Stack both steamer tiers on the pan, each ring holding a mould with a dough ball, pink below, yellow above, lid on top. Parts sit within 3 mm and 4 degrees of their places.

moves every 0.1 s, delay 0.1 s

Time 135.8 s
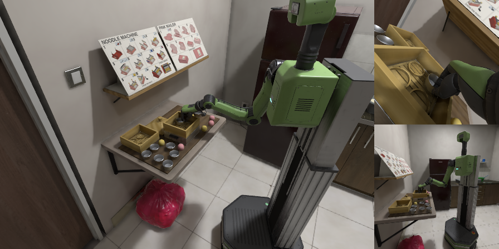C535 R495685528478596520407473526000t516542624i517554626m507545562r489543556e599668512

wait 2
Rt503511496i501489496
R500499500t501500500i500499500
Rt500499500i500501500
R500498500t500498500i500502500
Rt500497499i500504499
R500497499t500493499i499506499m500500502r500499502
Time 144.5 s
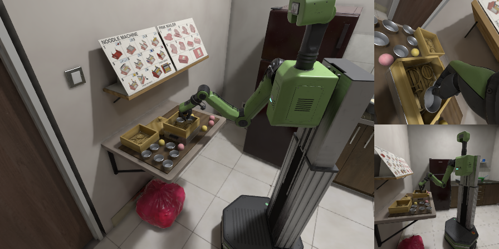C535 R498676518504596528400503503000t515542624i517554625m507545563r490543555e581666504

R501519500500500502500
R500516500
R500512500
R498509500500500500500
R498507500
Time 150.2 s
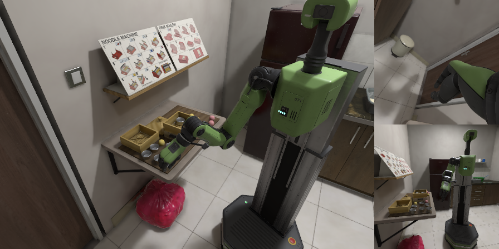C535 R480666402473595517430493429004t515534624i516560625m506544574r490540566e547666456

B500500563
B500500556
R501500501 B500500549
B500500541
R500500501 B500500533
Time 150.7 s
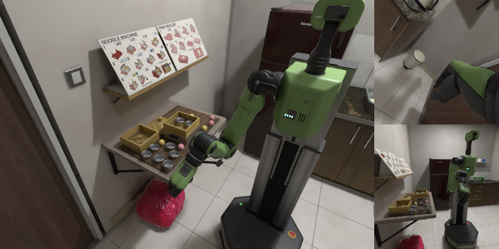C535 R491666372470595511447493415004t515534624i516560625m506544574r490540566e545666439

R499499500500500500500 B500500524
B500500516
R500500501
B505500501
B515500499
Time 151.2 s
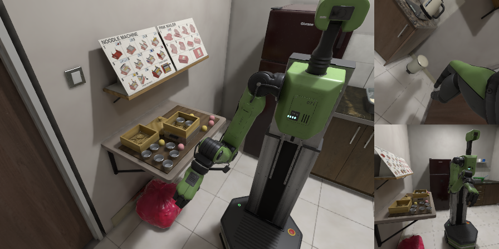C535 R496666364469595509453493412004t515534624i516560625m506544574r490540566e546666432

B526500499
B537500500
B546500500
B554500500
B559500500
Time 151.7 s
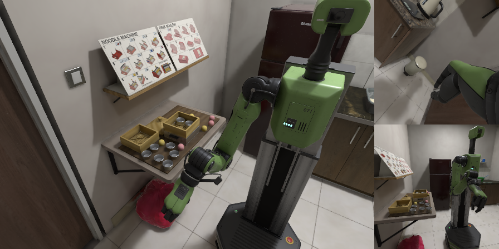C535 R485665349469595509453493412004t515534624i516560625m506544574r490540566e537666420

B564500500
B566500500
B565500501
B563500501
B559500500
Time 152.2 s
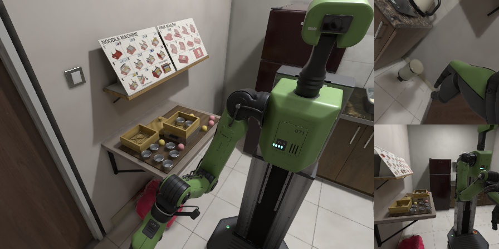C535 R466666319469595509453493412004t515534624i516560625m506544574r490540566e518666391

B553500500
B545500500
B536500500
B526500500
B515500500
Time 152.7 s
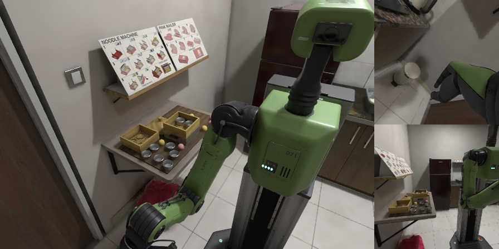C535 R452666298469595509453493412004t515534624i516560625m506544574r490540566e502666368

hold
B500500495
B499500488
B500500480
B500500474
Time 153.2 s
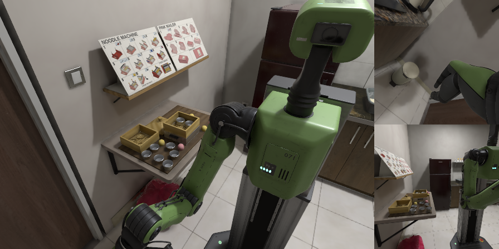C535 R449665300469595510451493413004t515534624i516560625m506544574r490540566e500666366

R499500500500501500500 B500500467
B500500461
B500500455
R500500501 B500500450
B500500444
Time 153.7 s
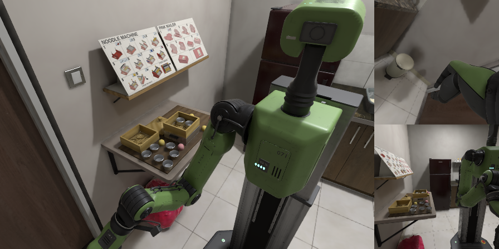C535 R440665319471595514439493421004t515534624i516560625m506544574r490540566e500666377

B500500439
B500500434
B500500430
B500500426
B500500424
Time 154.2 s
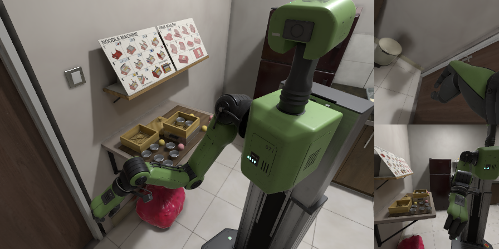C535 R431665354476595521421493439004t515534624i516560625m506544574r490540566e503666395

B500500421
B500500419
B500500417
B500500416
B500500416
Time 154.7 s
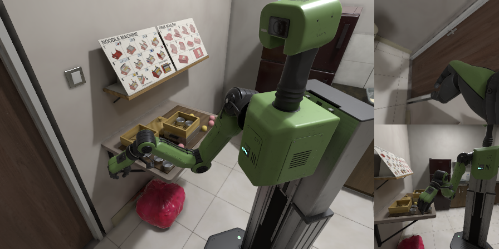C535 R432666400483595527406493466004t515534624i516560625m506544574r490540566e513666416

B500500416
B500500417
B500500418
B500500420
B500500422
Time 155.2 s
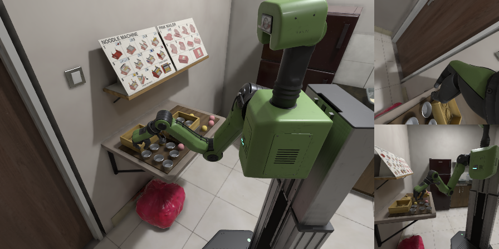C535 R447666444492595531400493497004t515534624i516560625m506544574r490540566e530666434

B500500426
B500500430
B500500434
B500500438
B500500443
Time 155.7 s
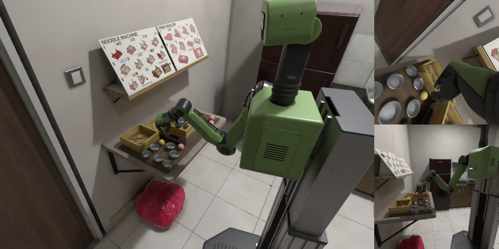C535 R471665476501595532403493523004t515534624i516560625m506544574r490540566e549666445

B500500448
B500500454
B500500460
B500500467
B500500473
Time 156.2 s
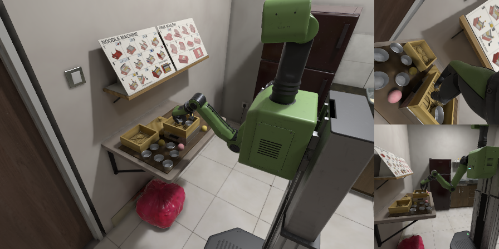C535 R491665493507595531409493540004t515534624i516560625m506544574r490540566e563666449

R499500499 B500500480
B500500487
R499500500500500500500 B500500494
hold
hold
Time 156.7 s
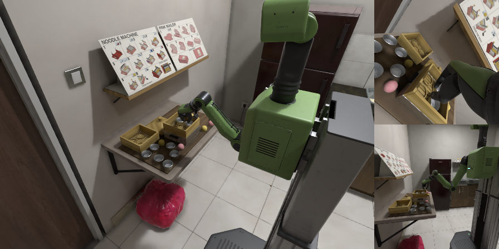C535 R498666498508595531411493545004t515534624i516560625m506544574r490540566e568666450

R497500496499500503500t500498500i500502500
R494501492499501506500
R490502487498502510500
R487503483497502513500
R485503481496503514500
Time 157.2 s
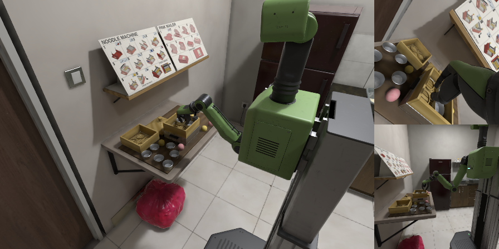C535 R494666493498596528413484547006t515532624i516562625m506544574r490540566e569667446

R485504481494503515500
R484508481494503515500
R484513481493503514500
R484521481491504513500
R485529482490504511500
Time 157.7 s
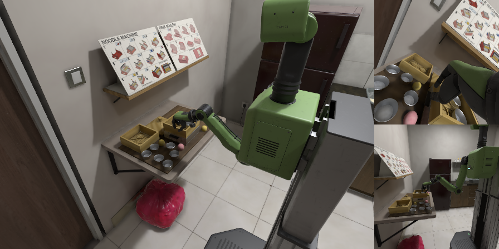C535 R485671483473595518423468555007t515532624i516562625m506544574r490540566e571671434

R489537488491503505500
R493540493494502500500
R497533497496501498500
R499523499498500498500
R500512500
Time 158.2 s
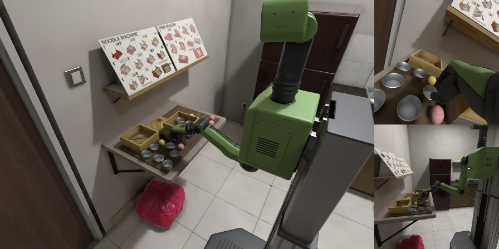C535 R480689478469595507427472562007t515532624i516562625m506544574r490540566e574673425

hold
hold
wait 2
R500509499
R500518499499500499500
R500519499
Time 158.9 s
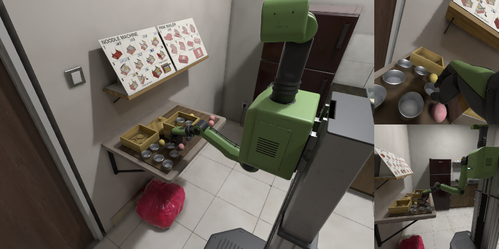C535 R480692478470595507427472562007t515532624i516562625m506544574r490540566e574673424

R499515500
R500510500
hold
hold
hold
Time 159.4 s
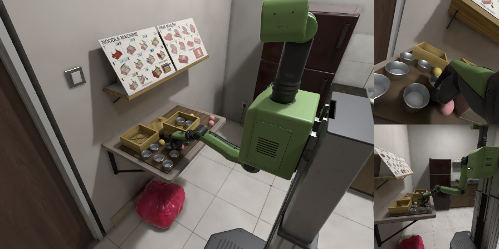C535 R480699478470595506427473562007t515532624i516562625m506544574r490540566e575673423

hold
Rt500505500i500496500
hold
Ri500495500
Rt500504500i501495500
Rt500504500i501495500
Rt500504500i501495500
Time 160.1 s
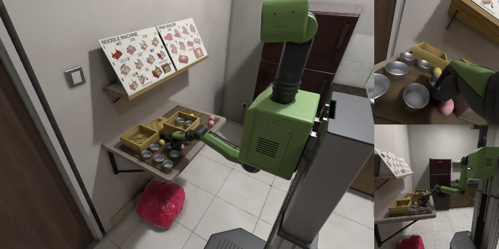C535 R480699478470595506427473562000t515538624i516556626m506544574r490540566e575673424

Rt500504500
Rt500504499i500495498
Rt501512495i502487494m500500497r500500498
Rt503520491i504479490r500500497
Rt503522490i504479490m500500497
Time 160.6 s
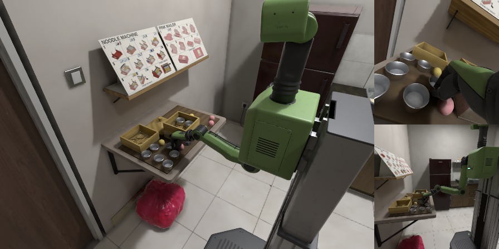C535 R480699478470595506427473562000t515540624i516553625m506544573r490540565e575673424

Rm500500497r500500497
Rm500500497r500500497
Ri504479490m500500497
Rt503520491m500500497r500501497
R500495499500500501500
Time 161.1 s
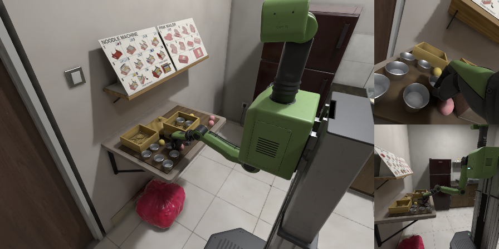C535 R480699478470595506427473562000t515541624i517553625m506544568r490540560e575673424

R500486499m500500497r500501497
R500474500501500502500
R500462500503500504500m500500497r500501498
R501455501504500505500
R501452504504501506500
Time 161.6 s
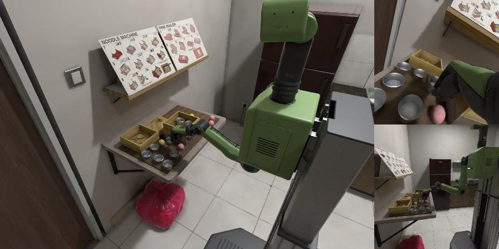C535 R480686478466594509428468562000t515541624i516553625m506544564r490542556e575673424

R502454513503502505500m500501499r500501499
R502461525502505502500
R502472538501507498500
R503486546498510496500
R503499548495512495500
